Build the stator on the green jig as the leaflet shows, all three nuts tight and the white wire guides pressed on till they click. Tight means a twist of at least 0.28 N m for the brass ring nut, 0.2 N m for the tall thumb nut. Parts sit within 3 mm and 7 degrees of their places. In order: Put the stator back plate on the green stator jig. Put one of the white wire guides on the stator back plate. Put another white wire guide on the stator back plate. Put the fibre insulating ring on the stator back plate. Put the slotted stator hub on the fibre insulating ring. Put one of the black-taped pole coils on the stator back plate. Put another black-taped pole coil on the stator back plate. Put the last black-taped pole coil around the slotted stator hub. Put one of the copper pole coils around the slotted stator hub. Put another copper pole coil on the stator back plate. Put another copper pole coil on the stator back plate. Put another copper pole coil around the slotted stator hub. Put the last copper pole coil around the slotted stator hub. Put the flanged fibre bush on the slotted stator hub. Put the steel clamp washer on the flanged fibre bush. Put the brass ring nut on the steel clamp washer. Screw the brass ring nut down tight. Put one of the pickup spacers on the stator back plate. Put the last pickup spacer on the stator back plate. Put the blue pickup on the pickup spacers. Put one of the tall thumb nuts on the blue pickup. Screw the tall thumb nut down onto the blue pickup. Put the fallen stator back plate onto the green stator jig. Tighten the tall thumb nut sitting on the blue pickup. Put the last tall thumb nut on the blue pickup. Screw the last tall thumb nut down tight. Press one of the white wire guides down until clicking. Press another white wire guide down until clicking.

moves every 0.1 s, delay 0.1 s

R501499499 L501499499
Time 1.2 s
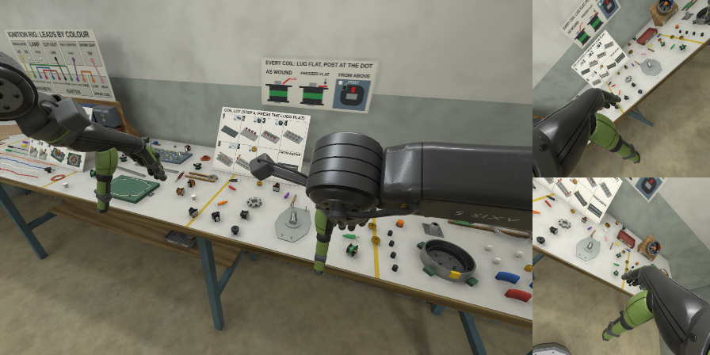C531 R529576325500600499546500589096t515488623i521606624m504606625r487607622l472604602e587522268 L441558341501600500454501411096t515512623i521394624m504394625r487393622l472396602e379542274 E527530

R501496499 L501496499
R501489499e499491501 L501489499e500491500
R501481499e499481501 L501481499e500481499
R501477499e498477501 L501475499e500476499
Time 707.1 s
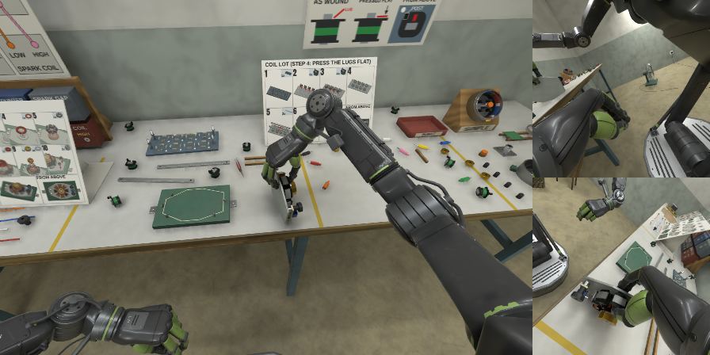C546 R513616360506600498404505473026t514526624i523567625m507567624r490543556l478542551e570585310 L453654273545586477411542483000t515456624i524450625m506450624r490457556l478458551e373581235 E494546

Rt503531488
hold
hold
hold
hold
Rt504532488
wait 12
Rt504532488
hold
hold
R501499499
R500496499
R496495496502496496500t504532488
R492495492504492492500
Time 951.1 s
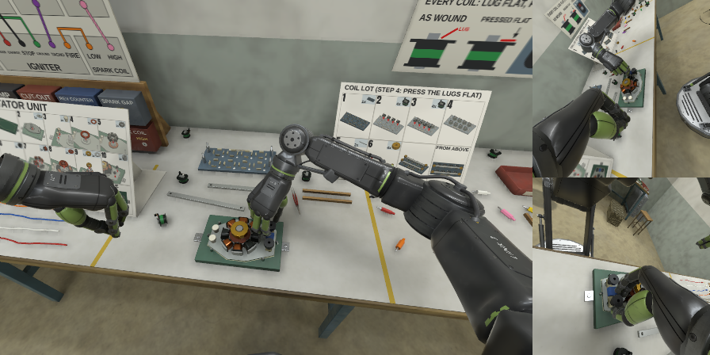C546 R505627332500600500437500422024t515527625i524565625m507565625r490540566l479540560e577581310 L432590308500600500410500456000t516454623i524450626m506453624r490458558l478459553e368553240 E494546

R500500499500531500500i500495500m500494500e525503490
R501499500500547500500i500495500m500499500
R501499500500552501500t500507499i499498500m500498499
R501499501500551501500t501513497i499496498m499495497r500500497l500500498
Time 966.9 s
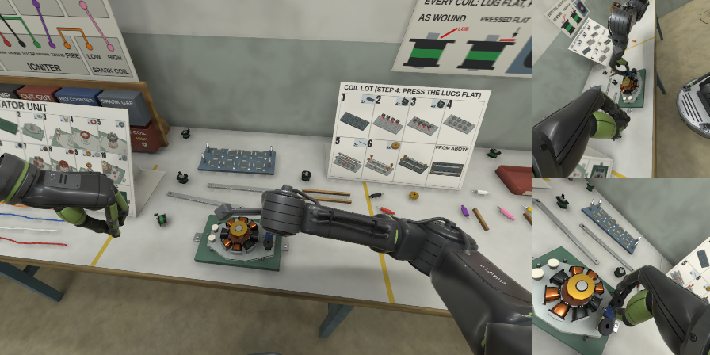C546 R504627333500600500500500600018t514528624i524560625m507561626r490543556l478542551e579597301 L432590309500600500410500456000t516454623i524450626m506453624r490458558l478459553e367554240 E494546

R500500499
hold
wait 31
Rt506516495i498491496m499494497
hold
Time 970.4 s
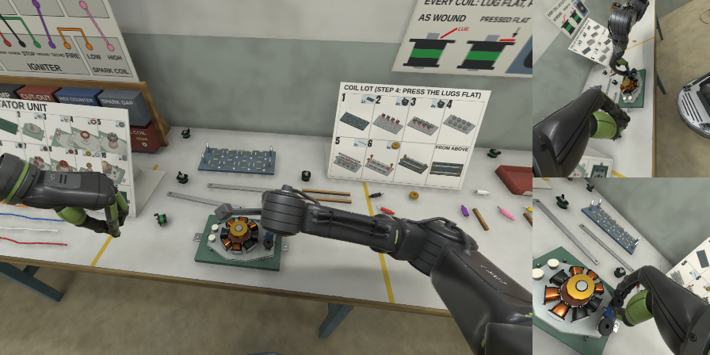C546 R504627333500600500500500600018t514527624i524559626m507561626r490543556l478542551e579597301 L432590309500600500410500456000t516454623i524450626m506453624r490458558l478459553e367554240 E494546

hold
hold
hold
Rt503516496m500495499
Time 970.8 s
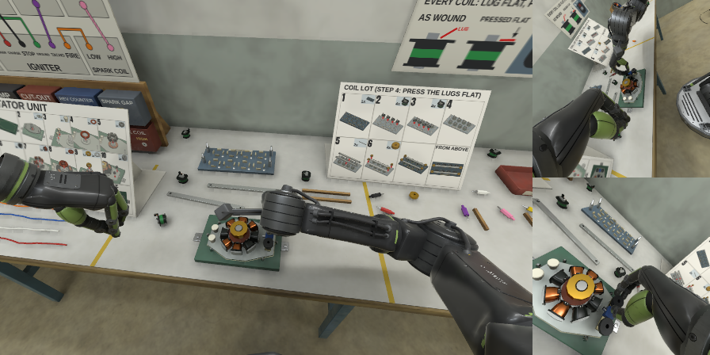C546 R504627333500600500500500600018t516527624i523560625m506561625r490543556l478542551e579597301 L432590309500600500410500456000t516454623i524450626m506453624r490458558l478459553e367554240 E494546

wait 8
R500499499500498500500t502513497i499493498m500496499
R499498499500493500500t501505499i500497499m500498499
R499498499500475500500t500499500i500501500m500501500
R499498499500456500500t500497500i500503500m500503500
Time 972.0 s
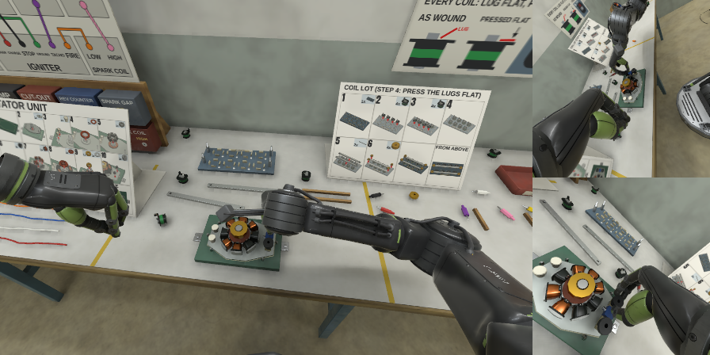C546 R504627333500600500491500600019t515526624i524560625m506561626r490543556l478542551e580596301 L432590309500600500410500456000t516454623i524450626m506453624r490458558l478459553e367554240 E494546

R500498498500448500500t501496500i500505500m500505500
R502498498501448500500t500494500i500509500m500509499r500499504l500499503e533473497
R502498499501451500500t500497500m500507499
R502498499500454501500t500501500r501497504l501497504e514473505
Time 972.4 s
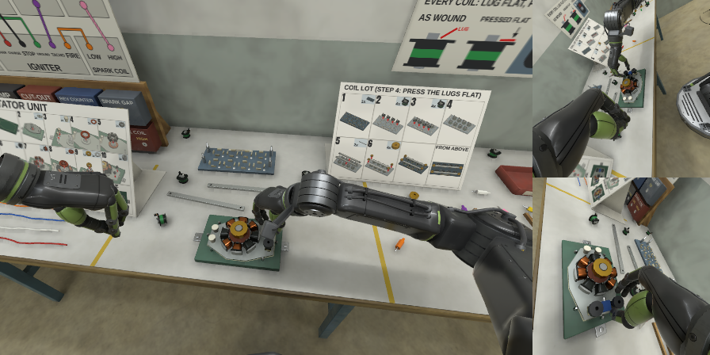C546 R503627333501600500425501566032t515521624i524568625m506569625r490542559l478541553e595587299 L432590309500600500410500456000t516454623i524450626m506453624r490458558l478459553e367554240 E494546

R502499500500456501500m501501500r501497504l501498503
R502499500500457500500r500498503l501499503
R501499499500457500500r500500502
R501499499500454500500r500500502l500500502
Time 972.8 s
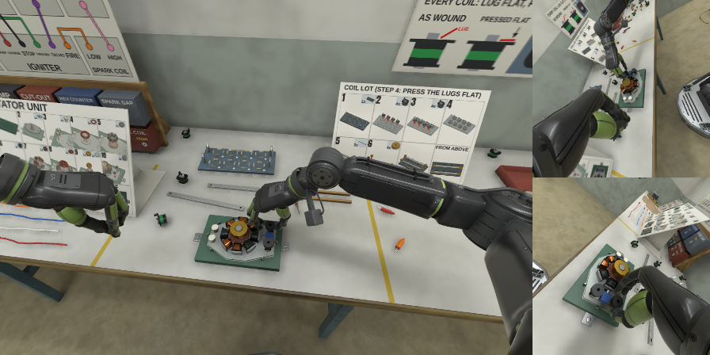C546 R504627332501600500400501505033t516523624i524570625m506571625r490539563l479539557e597578302 L432590309500600500410500456000t516454623i524450626m506453624r490458558l478459553e367554240 E494546

R502499499500450500500r500500502
R501500498500448500500r500501501
R501500498500451500500t499505500i500496500m500495500r500501501l500500501
R501500498500469500500
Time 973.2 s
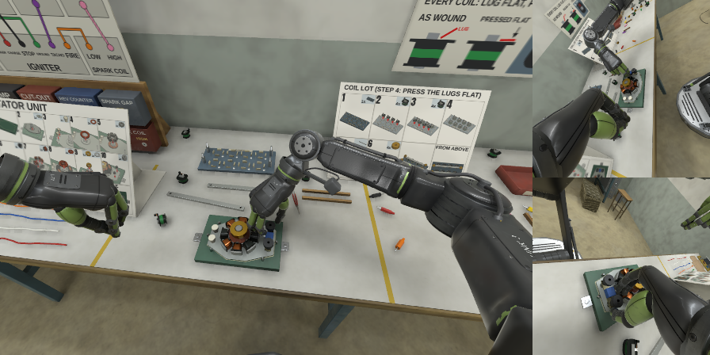C546 R504627332500600500424500435032t515523624i524570625m507571625r490540565l478539559e584578309 L432590309500600500410500456000t516454623i524450626m506453624r490458558l478459553e367554240 E494546

R502500499t500505500i500496500m500495500
Rt500499500i500496500m500495500
R502500499501505500500t500499500i500496500m500495500
R500500499501524500500i500496500m500495500
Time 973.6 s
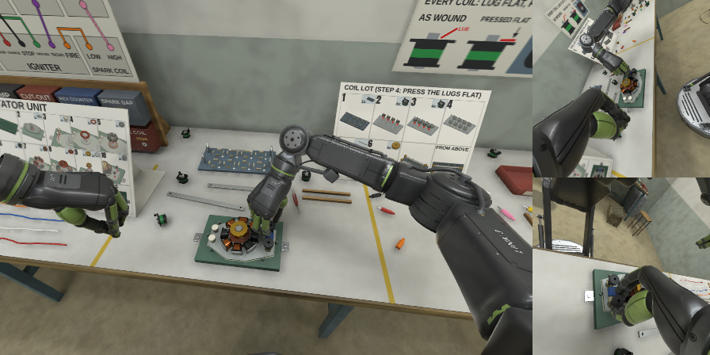C546 R504627332500600500436500423024t515525625i524564625m507564625r490540566l478539559e578578311 L432590308500600500410500456000t516454623i524450626m506453624r490458558l478459553e367553240 E494546

R500500500500543500500i500496500m500499500e534502486
R501499500499550500500i500496500m500501500
R502499500500550501500t500504499i500499500m500498499
R501499501500547501500t501510498i499498499m499494498r500500499l501501499
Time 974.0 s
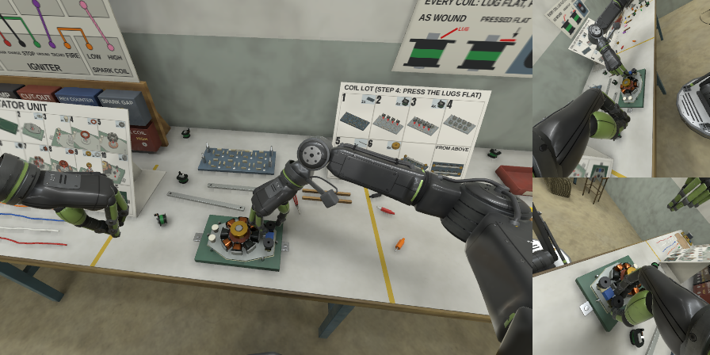C546 R504627332501600500403501475022t515525625i524561626m507563626r490540566l478539559e590578306 L432590309500600500410500456000t516454623i524450626m506453624r490458558l478459553e367553240 E494546

R501499500500544501500t501515497i499495498m499491497r500500497l501501497e517505487
R501499500500543501500t501516496i499493497m499491496
R500499500500542501500r500500497l501500497
R500499500500543501500t501515496i499492498m500490497r500500497
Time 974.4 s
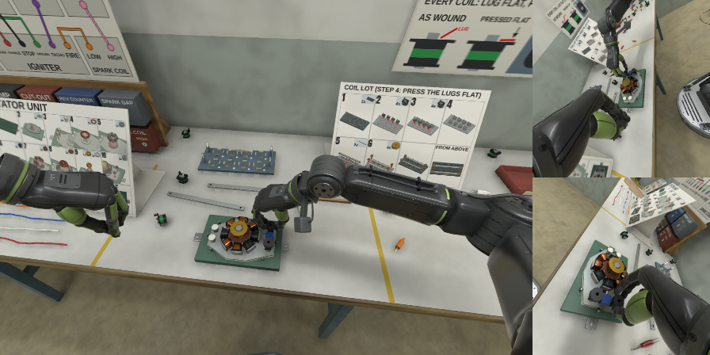C546 R504627333501600500409501541018t515528624i524560625m506561625r490540563l479540557e598580300 L432590309500600500410500456000t516454623i524450626m506453624r490458558l478459553e367554240 E494546

R500498500500546501500r500500497l500500498
R501499500500551500500t502516496i498493498r500500497l500500498
R501500500499554500500
R500500500499552500500t502514496i499494498m499492496r500500498l500500498
